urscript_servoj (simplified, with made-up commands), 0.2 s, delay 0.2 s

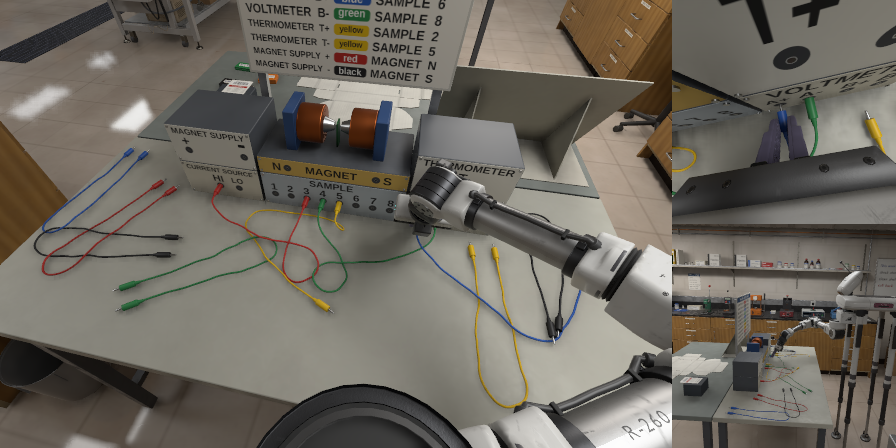R joints 68 94 -100 121 62 -63 62, 762 -61 46, 50 -1 -86, 0 -100 1, 11. Torso joints 607. Base. Head 12 49. Camera 246 16 596, 65 14 -75, 21 -98 0
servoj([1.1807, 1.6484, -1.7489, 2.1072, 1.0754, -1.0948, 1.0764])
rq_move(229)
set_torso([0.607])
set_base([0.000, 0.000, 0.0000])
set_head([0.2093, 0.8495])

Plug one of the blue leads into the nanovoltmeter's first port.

servoj([1.1437, 1.6541, -1.7563, 2.0480, 1.0808, -1.0734, 1.0606])
rq_move(254)
set_torso([0.605])
set_base([0.000, 0.000, -0.0002])
set_head([0.2113, 0.8467])
